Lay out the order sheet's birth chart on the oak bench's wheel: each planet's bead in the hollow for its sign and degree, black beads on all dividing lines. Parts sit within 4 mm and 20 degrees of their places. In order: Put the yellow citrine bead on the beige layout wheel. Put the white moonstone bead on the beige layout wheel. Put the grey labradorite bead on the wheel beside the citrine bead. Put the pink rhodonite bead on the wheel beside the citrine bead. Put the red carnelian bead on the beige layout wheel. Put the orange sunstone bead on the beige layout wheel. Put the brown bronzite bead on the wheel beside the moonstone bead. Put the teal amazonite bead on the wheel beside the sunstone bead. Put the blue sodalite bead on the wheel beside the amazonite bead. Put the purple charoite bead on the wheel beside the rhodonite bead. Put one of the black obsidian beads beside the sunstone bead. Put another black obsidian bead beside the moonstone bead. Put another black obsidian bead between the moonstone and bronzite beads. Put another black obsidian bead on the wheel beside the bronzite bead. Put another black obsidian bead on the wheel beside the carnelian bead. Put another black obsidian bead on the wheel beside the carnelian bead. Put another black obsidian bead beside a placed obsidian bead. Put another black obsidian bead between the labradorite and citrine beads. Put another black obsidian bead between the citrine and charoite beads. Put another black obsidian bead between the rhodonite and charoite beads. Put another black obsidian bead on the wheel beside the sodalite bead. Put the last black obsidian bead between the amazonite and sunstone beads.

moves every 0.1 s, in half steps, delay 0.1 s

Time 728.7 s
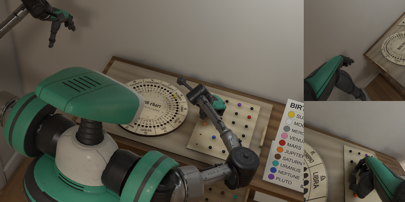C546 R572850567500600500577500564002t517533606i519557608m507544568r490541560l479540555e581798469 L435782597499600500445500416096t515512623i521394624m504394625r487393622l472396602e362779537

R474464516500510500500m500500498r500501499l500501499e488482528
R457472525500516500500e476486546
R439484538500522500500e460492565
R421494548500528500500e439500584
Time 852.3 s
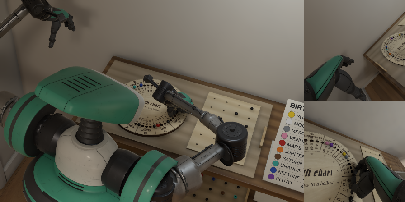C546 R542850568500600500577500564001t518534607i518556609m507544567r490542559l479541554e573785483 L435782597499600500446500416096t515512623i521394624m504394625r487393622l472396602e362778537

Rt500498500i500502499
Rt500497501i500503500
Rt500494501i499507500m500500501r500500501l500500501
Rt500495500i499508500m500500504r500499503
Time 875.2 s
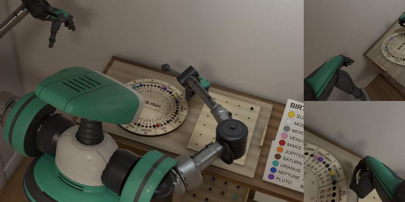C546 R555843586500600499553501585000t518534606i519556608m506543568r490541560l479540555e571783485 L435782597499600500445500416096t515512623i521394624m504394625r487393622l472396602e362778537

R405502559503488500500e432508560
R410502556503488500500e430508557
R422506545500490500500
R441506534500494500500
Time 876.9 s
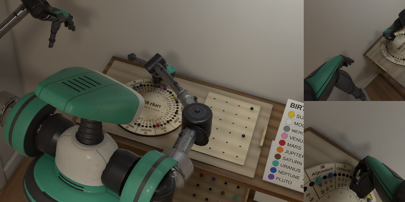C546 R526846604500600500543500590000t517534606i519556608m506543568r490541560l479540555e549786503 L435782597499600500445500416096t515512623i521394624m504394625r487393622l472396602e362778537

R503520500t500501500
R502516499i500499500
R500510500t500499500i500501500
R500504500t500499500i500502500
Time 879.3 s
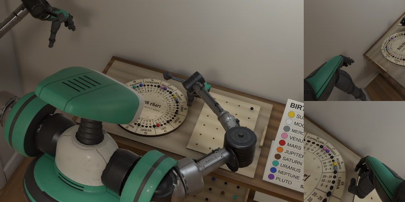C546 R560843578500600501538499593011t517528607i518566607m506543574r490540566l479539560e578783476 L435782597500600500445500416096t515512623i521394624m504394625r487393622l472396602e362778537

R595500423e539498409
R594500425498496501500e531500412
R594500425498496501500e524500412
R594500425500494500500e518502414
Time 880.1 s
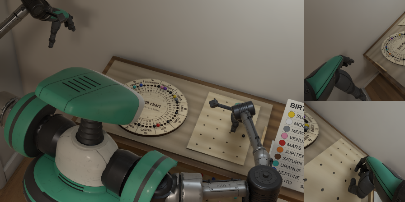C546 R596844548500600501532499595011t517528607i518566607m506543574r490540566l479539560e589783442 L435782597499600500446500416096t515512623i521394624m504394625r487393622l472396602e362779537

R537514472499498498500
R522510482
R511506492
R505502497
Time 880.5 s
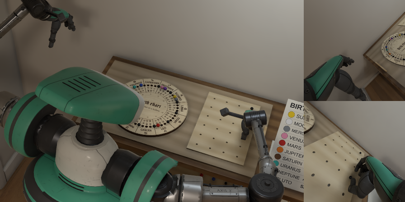C546 R603846542500600500530500595011t517528607i518566607m506543574r490540566l479539560e590784436 L435782597500600500445500416096t515512623i521394624m504394625r487393622l472396602e362779537

hold
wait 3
R497508500
R494518499
R496526498
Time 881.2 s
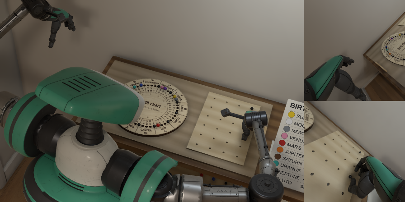C546 R604847542500600500531500595011t517528607i518566607m506543574r490540566l479539560e589785435 L435782597499600500445500416096t515512623i521394624m504394625r487393622l472396602e362779537

R497524500t500503500i500498500
R500518500t500505500i500495500
R500510500
Rt500503500i501495500
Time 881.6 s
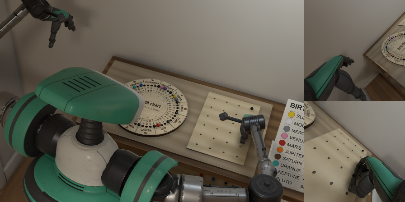C546 R603852542500600500530500595008t517530606i518564608m506543574r490540566l479539560e589786436 L435782597499600500445500416096t515512623i521394624m504394625r487393622l472396602e362779537

Ri501495500
R500500500t500501500i501495500
Rt500502500i500495500
Rt500503500i500498500
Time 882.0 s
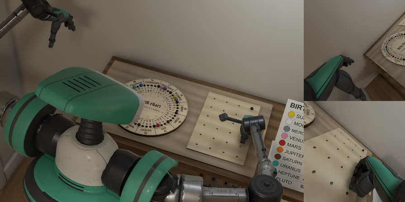C546 R603852542500600500530500595002t517534607i519558608m507543574r490540566l479539560e589786436 L435782597499600500445500416096t515512623i521394624m504394625r487393622l472396602e362779537

Rt500499499
Rt501501498i501497498m500500499r500500498l500500498
Rt500501498m500500497r500500497
Rt500503499l500500497
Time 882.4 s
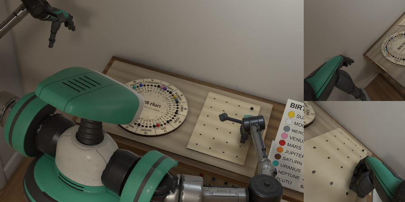C546 R603852542500600500530500595001t518534606i519557608m507543574r490540565l479539559e589786436 L435782597499600500445500416096t515512623i521394624m504394625r487393622l472396602e362779537

R499492498i500497499m500500497r500500497
R499480498m500500497r500500497l501500498
R497468502m500500497l500501498
R489462508500498500500m500500497r500501498
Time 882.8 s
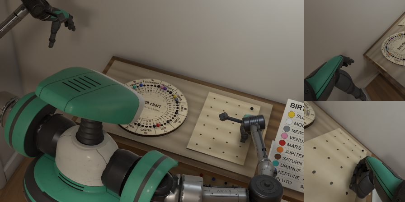C546 R603850542500600500531500595000t517534606i519556608m507543569r490540561l479539556e589786435 L435782597499600500445500416096t515512623i521394624m504394625r487393622l472396602e362779537

R472464520500496500500e500484514
R455472529500492500500m500501498r499501499l500501499
R436484545500490500500
R416494559498488501500
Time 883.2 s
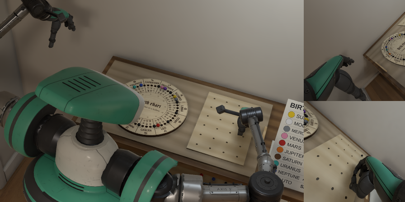C546 R598844546500600500528500596000t517534606i519556608m507544567r490541560l479540555e590783438 L435782597499600500445500416096t515512623i521394624m504394625r487393622l472396602e362779537

R405498567498486501500
R399498568500484500500e490496573
R401500567502484499500e486494574
R401498567500486500500e479496578
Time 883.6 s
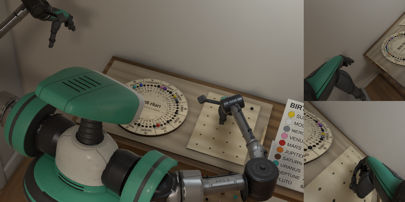C546 R580843558500600500519500598001t517534606i519556608m507544566r490541560l478541554e588784451 L435782597499600500446500416096t515512623i521394624m504394625r487393622l472396602e362779537

R402498569500486500500e475502579
R402500569501484502500e468502583
R402502569501484502500
R402498569502486499500
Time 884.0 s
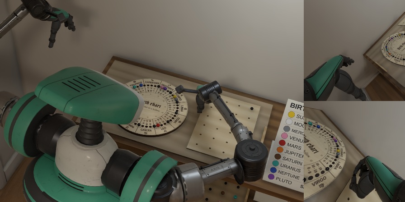C546 R560843572500600499508501600001t517534606i519556608m507544566r490541560l478541554e583783467 L435782597499600500446500416096t515512623i521394624m504394625r487393622l472396602e362778537

R401498567502486499500
R401498567502486499500e445502578
R401500567501484502500e437502578
R401498567501484502500e431504573
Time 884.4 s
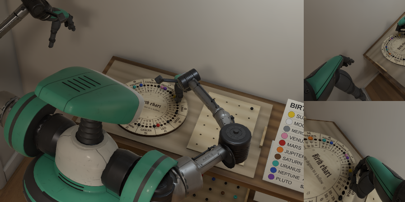C546 R538843587500600500497500600001t517534606i519556608m507544566r490541560l478541554e570784487 L435782597499600500446500416096t515512623i521394624m504394625r487393622l472396602e362778537

R402500566501486502500e423510568
R410502563502488499500e420510563
R423504554502488499500e425510550
R441508541503490500500
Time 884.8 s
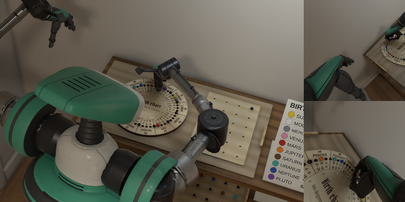C546 R521843599500600499488501599001t517534606i519556608m507544566r490541560l478541554e558785497 L435782597499600500446500416096t515512623i521394624m504394625r487393622l472396602e362778537

R462504526503494500500
R479506515
R490502507
R495502503
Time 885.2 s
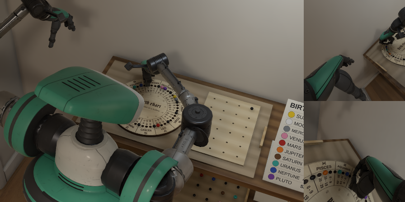C546 R512845605500600500483500599001t517534606i519556608m507544566r490541560l478541554e548787503 L435782597499600500445500416096t515512623i521394624m504394625r487393622l472396602e362778537

hold
hold
hold
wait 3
R502506499
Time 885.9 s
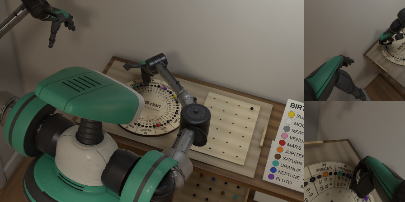C546 R512845606500600500483500599001t517534606i519556608m507544566r490541560l478541554e548788503 L435782597499600500446500416096t515512623i521394624m504394625r487393622l472396602e362778537

R503514500t500502500i501496498r500501499
R503522500
R500524500t500501500i501497498
R500518500i500499499r500499500
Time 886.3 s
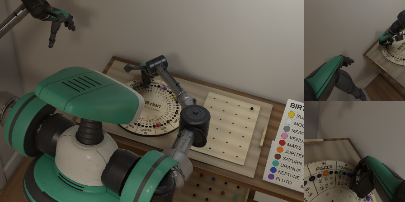C546 R512848606500600500483500599001t517534607i519556608m507544566r490542559l478541554e547789503 L435782597499600500446500416096t515512623i521394624m504394625r487393622l472396602e362778537

R500512500t500500499i499501500
Rt500499499i499502500
Rt500498500i500503500
Rt500497501i500503500
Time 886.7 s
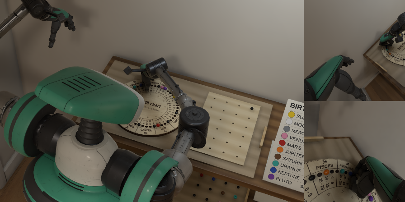C546 R512850606500600500483500599002t517533606i518557608m507544566r490541559l478541554e547791503 L435782597499600500446500416096t515512623i521394624m504394625r487393622l472396602e362778537

Rt500494501i499507500m500500502r500500502l500499501
Ri499507500m500499505r500499503l500500502
Rt500498500m500500506r500498503l500500503
Rm500499505r500499503
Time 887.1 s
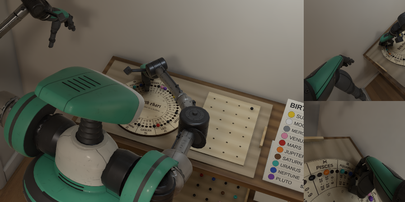C546 R512850606500600500483500599011t517528607i518564608m507544569r490540561l478540555e547791503 L435782597499600500445500416096t515512623i521394624m504394625r487393622l472396602e362778537

R500494500m500500503
R500484500m500500502r500500502l500500501
R505474497r500500502l500500501
R514468495500502500500
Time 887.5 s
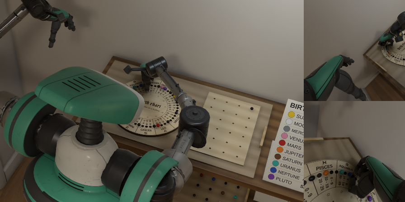C546 R512849606500600500483500599011t517528607i517566608m507544573r490539564l478541557e547790503 L435782597499600500445500416096t515512623i521394624m504394625r487393622l472396602e362778537

R530470491500506500500
R551476486500510500500r500501501l501499501
R576486479500514500500
R596492474498518501500
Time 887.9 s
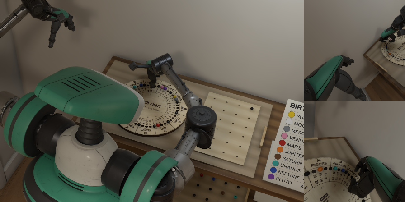C546 R519843604500600501488499599011t517528607i517566608m507544574r490540565l478540558e552787501 L435782597500600500445500416096t515512623i521394624m504394625r487393622l472396602e362778537

R610496469498520501500l500499501
R615500468500522500500
R614502467500522500500e552494456
R612500468500522500500e546492458
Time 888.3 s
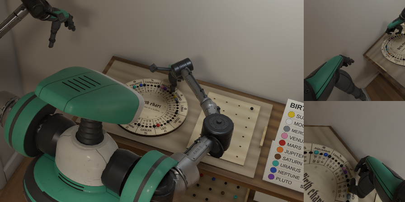C546 R544843597500600501504499600011t517528607i517566608m507544574r490540566l478539560e566787491 L435782597500600500445500416096t515512623i521394624m504394625r487393622l472396602e362778537

R615498468500522500500e540492460
R615498468500520500500
R615498468500520500500
R613500470497522500500
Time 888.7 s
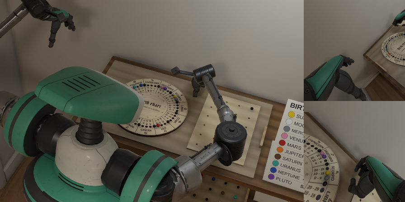C546 R564843591500600501517499599011t517528607i517566608m507544574r490540566l478539560e572786484 L435782597500600500445500416096t515512623i521394624m504394625r487393622l472396602e362778537

R613498470499522498500
R613500470500522500500e520496473
R615500468500522500500
R615498468500522500500
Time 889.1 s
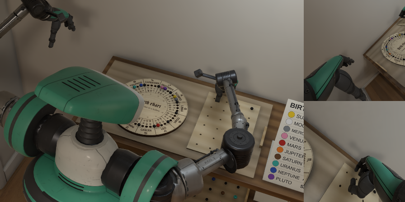C546 R587843585500600500532500595011t517528607i517566608m507544574r490540566l478539560e577787478 L435782597499600500446500416096t515512623i521394624m504394625r487393622l472396602e362778537

R610500469500522500500
R604508471500520500500
R588512475500516500500
R567516480500512500500
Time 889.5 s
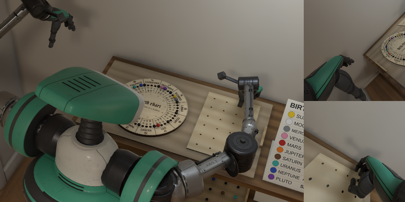C546 R610844579499600500546500589011t517528607i517566608m507544574r490540566l478539560e579788475 L435782597499600500445500416096t515512623i521394624m504394625r487393622l472396602e362778537

R544512489502508499500
R527510493500506497500
R512506496
R506504498500502500500
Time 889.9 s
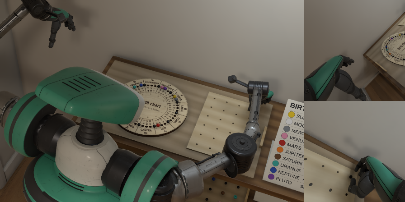C546 R617846577500600500550500587011t517528607i517566608m507544574r490540566l478539560e578789476 L435782597499600500446500416096t515512623i521394624m504394625r487393622l472396602e362778537

hold
hold
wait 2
R497506500
R496514501e498498501
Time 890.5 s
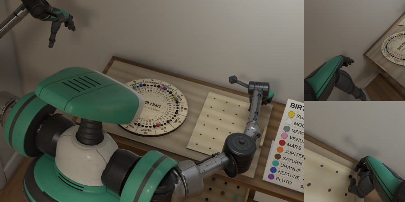C546 R617847577500600500550500586011t517528607i517566608m507544574r490540566l478539560e578790476 L435782597499600500445500416096t515512623i521394624m504394625r487393622l472396602e362778537

R496524501
R498522501t500503500i500497500
R499520498t500505500i501495500
R500510500i501495500
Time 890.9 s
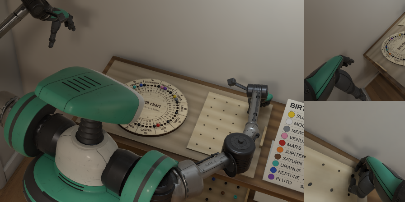C546 R617851577500600500550500586011t517529607i517565608m507544574r490540566l478539560e578790476 L435782597499600500445500416096t515512623i521394624m504394625r487393622l472396602e362778537

Ri501495500
Ri500495500
Rt500501500i500495500
Rt500502500i500495500
